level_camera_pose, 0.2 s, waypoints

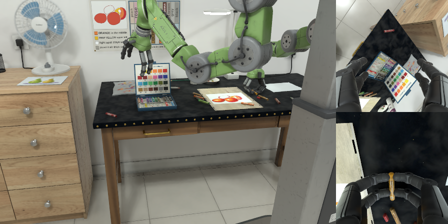R 495 508 1481, 0 100 -1, 99 0 15, 5, tips 18 -11 129, 18 10 129, -18 10 130, -18 -11 130. L -138 261 1145, -26 89 36, -69 -44 58, 112, tips 18 64 147, 18 -64 147, -18 -64 147, -18 64 147. Base. Camera 506, 0 39 92, 100 0 0
R624627620500600499599500515005t500500500i500500500m500500500r500500500 L465565536474589536431456558112t500500500i500500500m500500500r500500500 B500500500

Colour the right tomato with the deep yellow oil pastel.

R624627620500600500599500515000i500499500m500499499r500501499 Lm500501500 B500499500
